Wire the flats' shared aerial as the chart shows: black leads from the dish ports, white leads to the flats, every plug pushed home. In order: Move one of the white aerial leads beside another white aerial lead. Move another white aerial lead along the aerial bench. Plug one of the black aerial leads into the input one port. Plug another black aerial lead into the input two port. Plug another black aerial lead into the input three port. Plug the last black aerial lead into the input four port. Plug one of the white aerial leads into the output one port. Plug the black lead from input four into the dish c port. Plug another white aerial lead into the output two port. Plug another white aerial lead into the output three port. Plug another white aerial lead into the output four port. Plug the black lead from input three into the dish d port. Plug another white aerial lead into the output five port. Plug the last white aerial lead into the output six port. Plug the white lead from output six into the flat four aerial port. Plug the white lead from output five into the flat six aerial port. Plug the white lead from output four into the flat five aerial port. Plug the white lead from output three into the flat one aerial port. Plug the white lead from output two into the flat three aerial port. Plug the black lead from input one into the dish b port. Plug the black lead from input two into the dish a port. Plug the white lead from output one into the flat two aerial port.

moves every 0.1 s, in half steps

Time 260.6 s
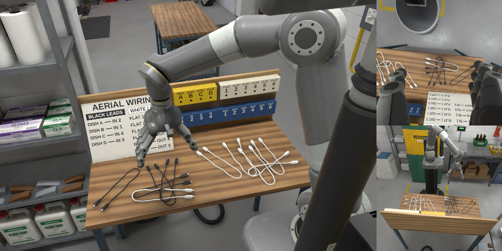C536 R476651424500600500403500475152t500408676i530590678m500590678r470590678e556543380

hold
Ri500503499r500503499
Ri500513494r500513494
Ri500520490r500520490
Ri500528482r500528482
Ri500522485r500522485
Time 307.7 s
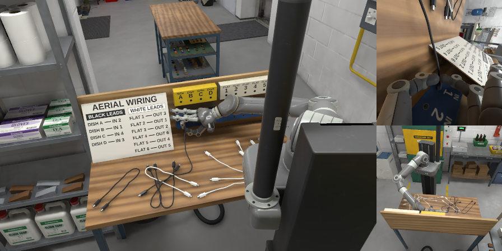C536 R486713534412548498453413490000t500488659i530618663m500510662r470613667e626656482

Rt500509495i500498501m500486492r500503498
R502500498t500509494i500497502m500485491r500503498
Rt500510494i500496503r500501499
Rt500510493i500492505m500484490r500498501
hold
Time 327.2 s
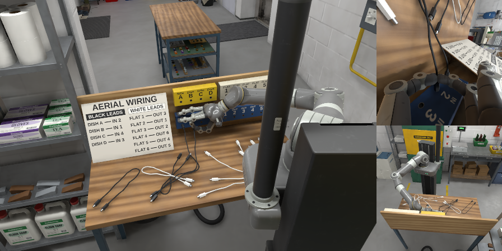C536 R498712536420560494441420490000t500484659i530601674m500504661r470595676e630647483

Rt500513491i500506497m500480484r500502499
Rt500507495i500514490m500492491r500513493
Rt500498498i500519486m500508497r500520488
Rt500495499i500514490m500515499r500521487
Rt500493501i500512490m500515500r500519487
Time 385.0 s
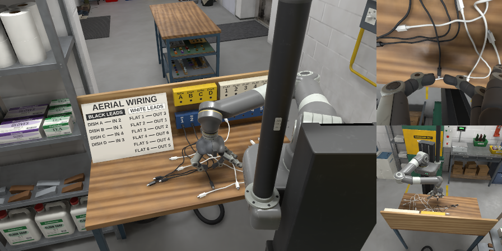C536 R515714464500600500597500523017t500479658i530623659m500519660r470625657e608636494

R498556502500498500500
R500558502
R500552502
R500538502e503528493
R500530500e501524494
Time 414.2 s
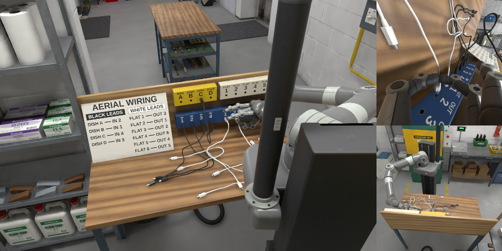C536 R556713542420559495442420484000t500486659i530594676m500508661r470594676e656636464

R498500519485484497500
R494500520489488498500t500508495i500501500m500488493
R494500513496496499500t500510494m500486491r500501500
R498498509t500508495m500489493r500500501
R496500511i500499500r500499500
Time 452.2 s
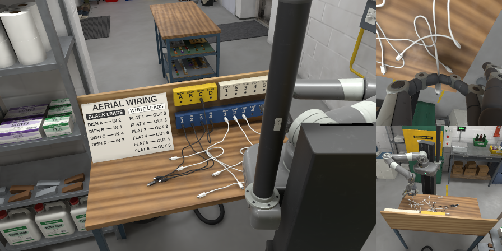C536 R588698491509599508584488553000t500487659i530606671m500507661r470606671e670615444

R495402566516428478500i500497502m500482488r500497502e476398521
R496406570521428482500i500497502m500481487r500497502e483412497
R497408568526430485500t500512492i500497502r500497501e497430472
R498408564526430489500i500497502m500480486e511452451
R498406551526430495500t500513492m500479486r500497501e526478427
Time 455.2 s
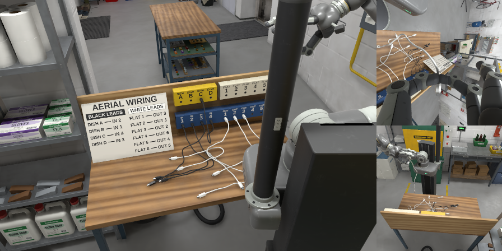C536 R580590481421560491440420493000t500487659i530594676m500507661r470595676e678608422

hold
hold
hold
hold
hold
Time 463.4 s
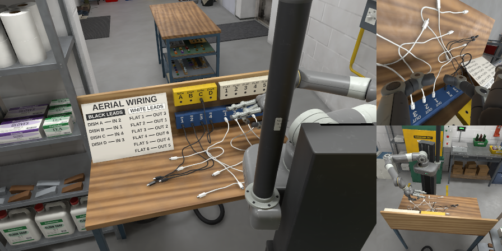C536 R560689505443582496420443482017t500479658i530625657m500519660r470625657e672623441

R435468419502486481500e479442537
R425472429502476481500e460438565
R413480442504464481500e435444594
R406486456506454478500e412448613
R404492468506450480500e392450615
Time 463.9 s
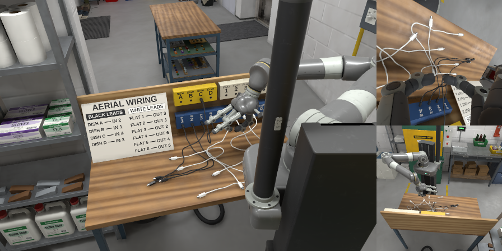C536 R538683489463592486420461454017t500479658i530625657m500519660r470625657e658606462

R404496476507448484500e380458605
R406498478509446486500e370462593
R406498478513444485500e361466581
R402500479514444487500
R400500477516444489500
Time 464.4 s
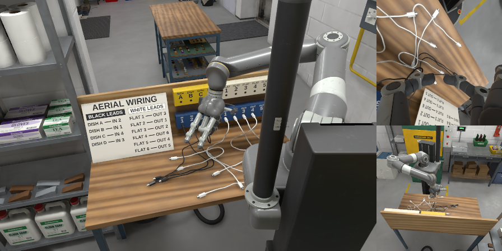C536 R511683483486597482452478415017t500479658i530625657m500519660r470625657e621595487

R399506475516442491500e350470536
R398514471517444493500e356488526
R400524471515448495500e367498516
R404536470512454498500e373508507
R410544467510458500500e384518501
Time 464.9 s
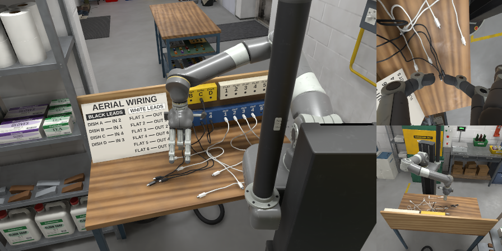C536 R484690475500600492499492400017t500479658i530625657m500519660r470625657e581592494

R414552466509462502500e395528496
R416556466507464503500e403534493
R416558466507464503500e404536487
R418558467507464503500e409538481
R422554469505466503500e416538478
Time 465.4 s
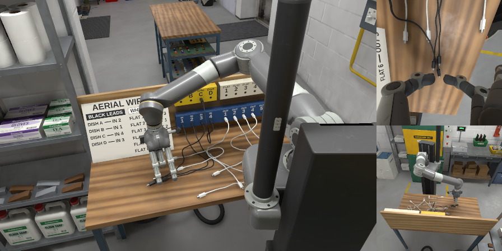C536 R460706466501600498535498406017t500479658i530625657m500519660r470625657e552601491

R434546474505472503500e433534479
R453534481503480504500
R471520489503488504500
hold
R500502500
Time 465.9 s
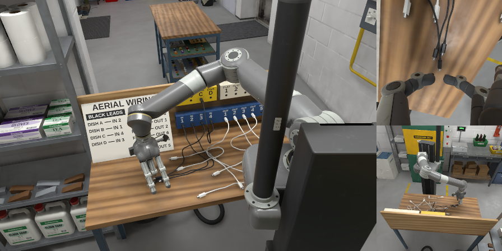C536 R450712463500600501547500412017t500479658i530625657m500519660r470625657e539607486

hold
hold
R500522500500498500500t500496500m500504500
R500548498
R498560498
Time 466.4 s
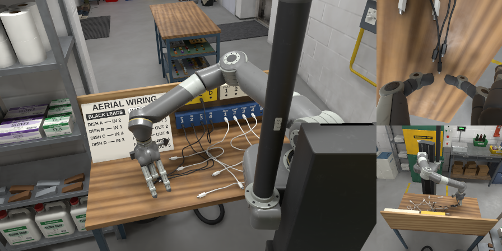C536 R450719462500600500548500412023t500476658i530625657m500522660r470625657e538610486

R498558500500498500500e492540500
R500548500e496536501
R502538500e498526500
R504528501
R507524503
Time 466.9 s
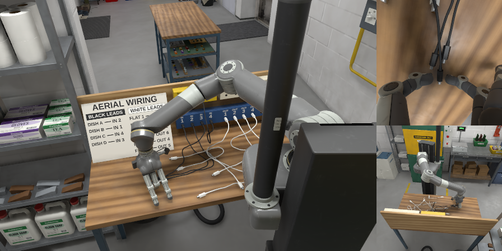C536 R450731463500600500549500413024t500475658i530625657m500523660r470625657e536618486

R514514507
R520504510
R523500512
R521502512
R514502507
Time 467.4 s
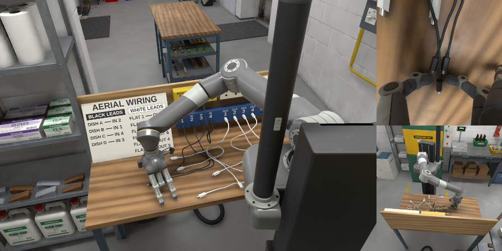C536 R455732466500600500549500413024t500475658i530625657m500523660r470625657e540618488

R505500503
hold
hold
hold
hold
Rt500506500m500496500
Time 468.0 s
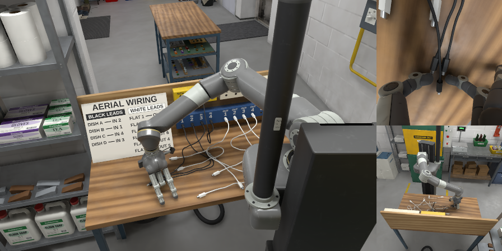C536 R456732466500600500549500413024t500475658i530625657m500523660r470625657e541618488

Rt500507500m500495500
hold
Rt500504500m500495500
Rt500503500m500495500
Rm500495500
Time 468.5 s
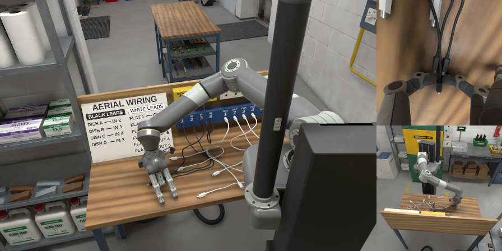C536 R456732466500600500549500413011t500482658i530625657m500516660r470625657e541618488

Rt500503499m500495500
Rt500504499m500495500
Rt500504500m500495500
Rt500504500m500495500
Rt500502499i500499501m500495498
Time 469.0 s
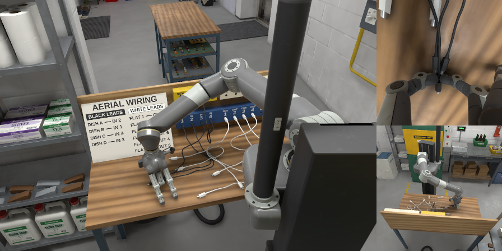C536 R456732466500600500549500413002t500486658i530625657m500511661r470625657e541618488

Rt500507495i500494505m500487492r500496503
Rt500512492i500493506m500480487r500493506
Ri500492506r500492506
R500498500t500508495i500492506m500486492r500492506
R500490500t500505498i500492506m500492496r500492506
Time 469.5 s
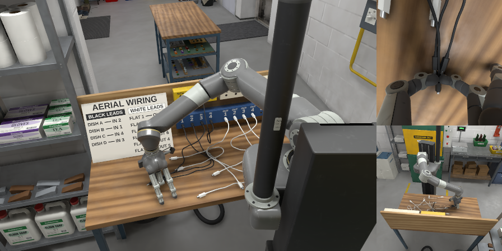C536 R456732466500600500549500413000t500487657i530616664m500509660r470616664e541618488

R500482500t500503499i500492505m500495498r500492505
R502470500i500492505r500492505e507488503
R502460500i500496503r500496503
R500462500i500500501r500499500
R500470500i500502499r500502499
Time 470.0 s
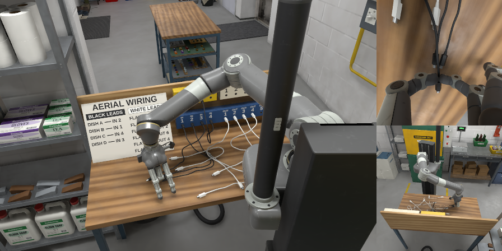C536 R456724466500600500549501413000t500486658i530608670m500509661r470608670e542613489

R500484500
R500494500
hold
Ri500502499r500501499
R500496502
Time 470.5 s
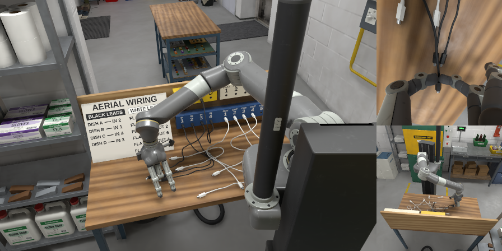C536 R456722466500600500549500413000t500486658i530610668m500509661r470610668e543611489

R507480507498506500500
R517458515496514499500
R527434523496520499500e544468514
R532418528493526497500i500500499e552462514
R535410534493528497500e555456511
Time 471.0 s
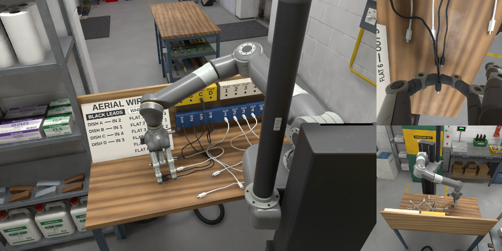C536 R462705471500600496532496405000t500486658i530610668m500509661r470611668e552604491

R537410533491528498500i500501499r500501499
R535410534491528498500i500502499r500502499
R535408534491530498500i500503499r500503498
R540410537491532498500i500502499e559462500
R545416542489534498500i500502499r500502499
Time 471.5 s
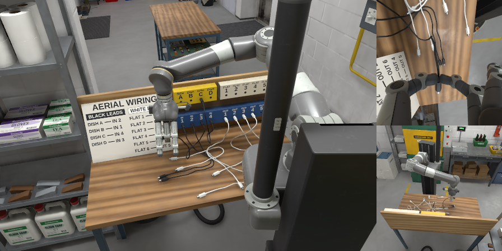C536 R473680481499599489504489401000t500486658i530614666m500509661r470613666e568591492

R555430550482542502500i500502498r500502499
R563446559476550505500r500502499
R572466567473556507500i500502498e608524509
R578482572469560510500i500501499e620542507
R580496574470560514500r500501499e628556499
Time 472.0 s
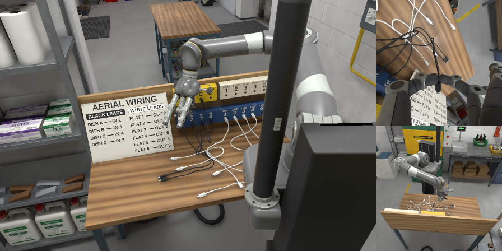C536 R491669498480593470457464417000t500486658i530616664m500509661r470616664e596593493

R580504572471562520500
R579508570474562523500
R581512570477562527500
R579516568478560531500e636594444
R578520566482560534500e624606435
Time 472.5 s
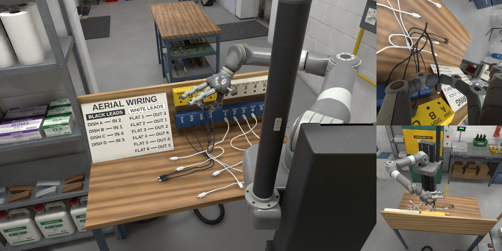C536 R513672517440576474434435464000t500486658i530616664m500509661r470617663e634614484

R569522562488554531500
R558522556491548528500
R537522552494534522500
R518516547498520513500
R504514542499510506500r500499501
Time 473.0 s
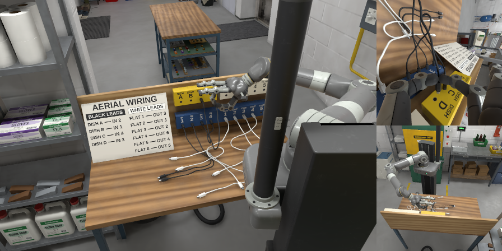C536 R524677533420560494441420490000t500486658i530616664m500509661r470617663e651633470

R496512533500504502500i500499501r500498501
R496506519i500497502r500497502
Ri500496503r500497502
Rr500497502
Ri500497502r500497502
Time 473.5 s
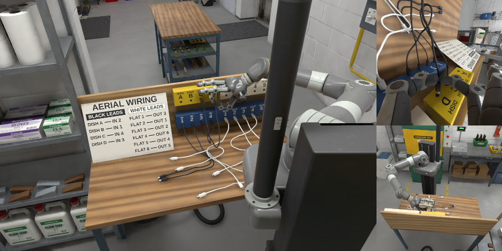C536 R523678536420560494441420490000t500486658i530612667m500509661r470612666e649635471

hold
hold
R501502506498496498500
R500502510494494499500e479504518
R498500513494496499500e484504513
R496500511
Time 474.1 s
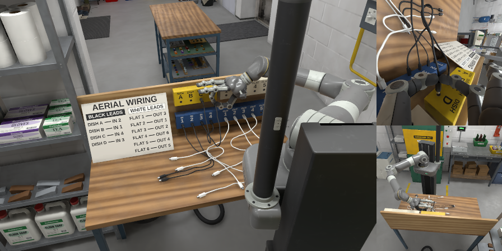C536 R523678538421560490441420491000t500486658i530611668m500509661r470612667e647635474

R498500511
R496500511
R496500511502502502500
R500498510504506501500
R503498514504508499500t500504498m500494497r500499501
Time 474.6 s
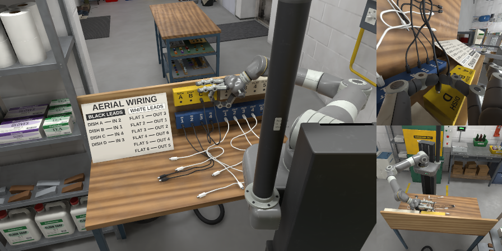C536 R522678541420560492441420491000t500486658i530611668m500509661r470612667e646635475

R501498516502506500500i500498501m500493496r500497502
R498500519t500505497
R498500521i500498501m500492495
Rt500506497m500491495
R500498512m500490494
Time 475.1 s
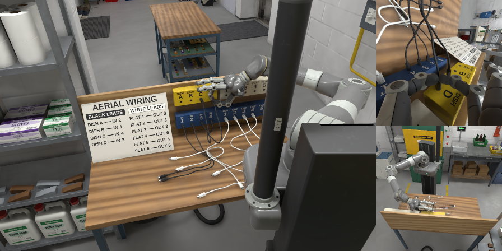C536 R522678543420560494441420492000t500486658i530608669m500509661r470609669e645635475

Rt500507496m500489494
Rm500488493
R502500508t500508495r500499501
R502500502i500499501m500487492r500498501
R502500500
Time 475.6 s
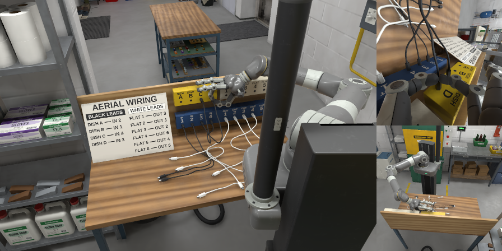C536 R522678543420560495441420492000t500486658i530608669m500509661r470608669e646635475

R504500497t500509495i500497502m500485491r500497501
hold
Rt500510494i500497502m500484490r500498502
Rt500511493i500497502m500483489r500498502
hold
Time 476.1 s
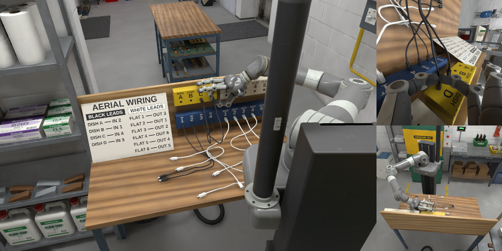C536 R522678543420560495441420492000t500487658i530605671m500509661r470605671e646635475

Ri500497501m500482488r500497501
Rt500507495i500504497m500488492r500504498
Rt500498498i500515490m500500496r500514490
Rt500493499i500520487m500509499r500518488
Rt500492500i500517488m500510500r500515489
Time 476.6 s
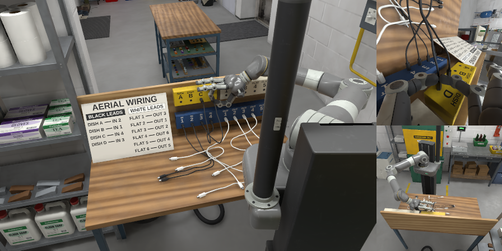C536 R522678542420560495441420492002t500485657i530615664m500511659r470615665e646635475

Rt500493501m500510501r500510492
Rm500504501
Rm500501500
R502498498r500502498
R513490491
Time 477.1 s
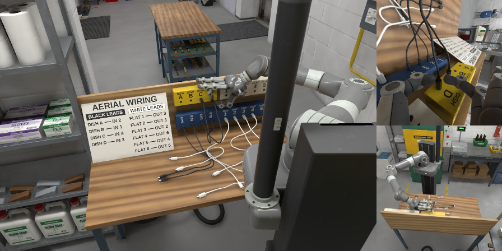C536 R523678542420560495441420492018t500478658i530624657m500519660r470623659e646634474

R526482485
R533476479500496498500e523490481
R526476475501490494500t500501500
R503482465503480485500
R478486453506466476500
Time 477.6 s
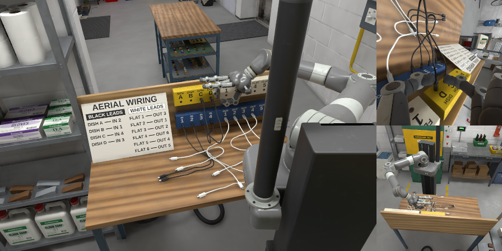C536 R528672534426566487436425483017t500479658i530624657m500519660r470623659e650628472

R462486442508452468500
R452486434513444463500e414406560
R446486433519440464500
R444488434522438465500
R445492438524436469500
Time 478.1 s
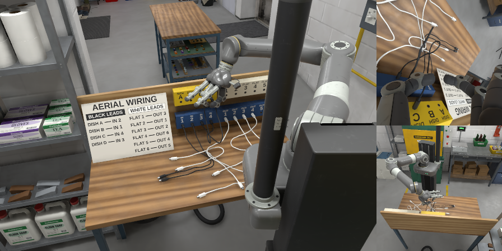C536 R515669516465589470438454437017t500479658i530624657m500519660r470623659e628603486

R442496442525436473500e387430528
R442504444528436478500
R440514445529436482500
R444536446528438488500
R449558449523442493500e425498511
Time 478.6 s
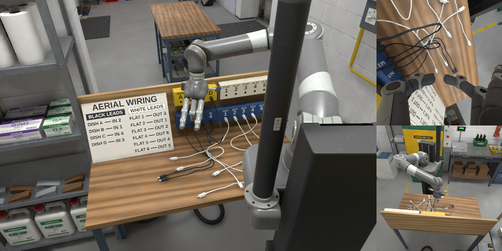C536 R500675501496599484483483403017t500479658i530624657m500519660r470623659e600588491

R458576453516450497500e438520514
R466586460510460500500e448534516
R470590463508464500500e454540515
R473590465506466501500e456544513
R473588467507470503500e457544511
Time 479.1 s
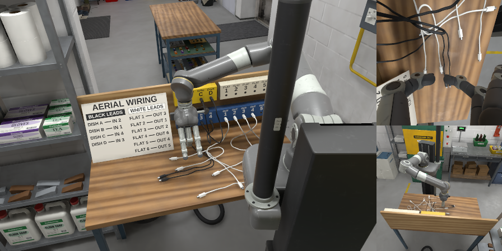C536 R491700491502600492521492403017t500479658i530624657m500519660r470623659e584597495

R476580470505472503500e463544509
R483560477502478502500
R489538486502486502500
R495518493502494502500
hold
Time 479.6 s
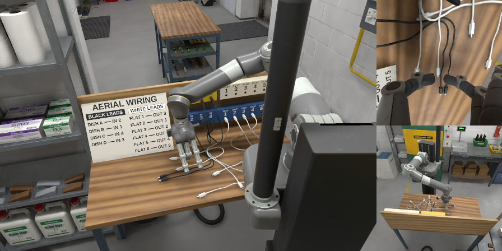C536 R487712486502600495535495407017t500479658i530624657m500519660r470623659e576605496

hold
hold
R500500500
R500504500t500499500m500501500
R500522500500510500500
R500542500500520500500
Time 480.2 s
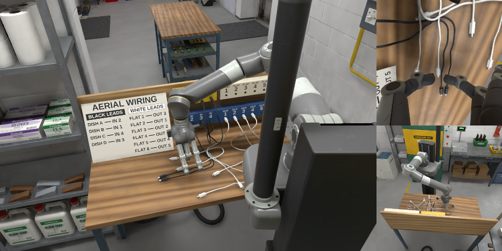C536 R487714486502600495532495405018t500479658i530624657m500520660r470623659e576606497

R500556500500526500500t500499500e499546506
R498558500500526502500
R500550500500518502500
R502540500500508500500
R500532500
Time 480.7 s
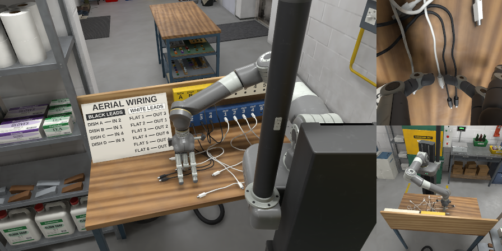C536 R487728486500600495514495401019t500478658i530624657m500520660r470623659e575616498

R500528500
R500516500
hold
hold
R500500500500502500500t500504500m500496500r500502498
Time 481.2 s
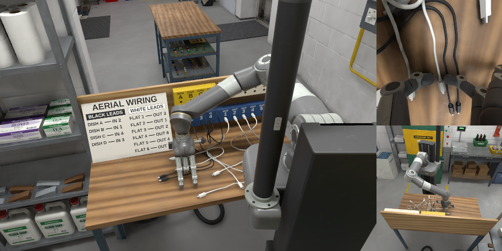C536 R487732486500600495514495401019t500478658i530624657m500520660r470623659e574618498

Rt500505500m500495500
Rt500505500m500495500
Rt500504500m500495500
Rt500503500m500495500
Rt500503500m500495500
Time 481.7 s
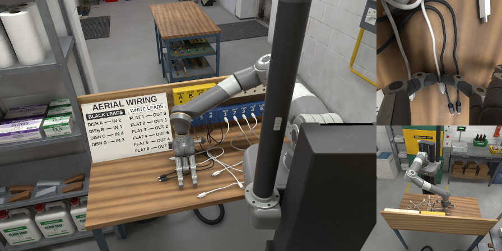C536 R486732486500600495513495401006t500484658i530624657m500513660r470622659e574618498

Rt500504500m500495500
Rt500504500m500495500
Rt500504500m500495500
Rt500505500m500499500
Rt500503498m500495497r500502498
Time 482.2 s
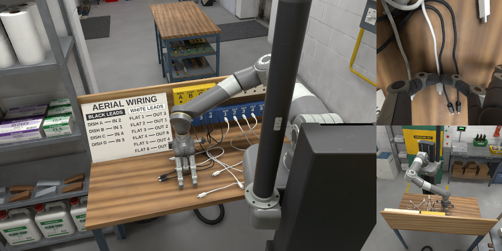C536 R487732486500600495514495401000t500488659i530624657m500510661r470622659e574618498

Rt500503497i500498502m500493496r500500499
R500500500t500503497i500497503r500499500
R500492500t500504497i500496503m500492496r500499501
R500482500i500496503m500492496r500501499e508490500
R502468500504500501500t500505497i500497503m500491496r500501499e510482500
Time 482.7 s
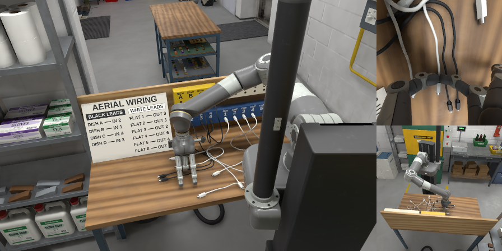C536 R487729486500600495513495401000t500487658i530619661m500509660r470618663e574617498

R502460500506500501500i500494505m500491495e506474499
R502462500506500501500t500506496i500493505m500490494r500497502
R500470500506500501500i500496503m500489494r500495503
R500482500t500507496i500498502r500495504
Rt500507495i500496502m500488493r500494504
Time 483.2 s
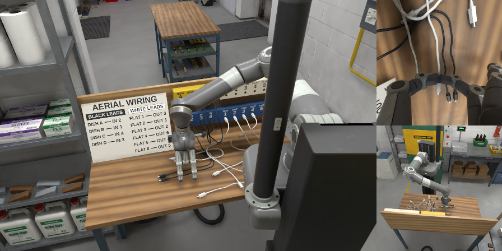C536 R487721486499600500513500401000t500487658i530614666m500509660r470614666e576610497

R500500500t500508495i500497502m500487493r500494504
Rm500486492r500496502
Rt500509494i500496502r500496502
Rm500485491r500496502
Rt500510494i500495503
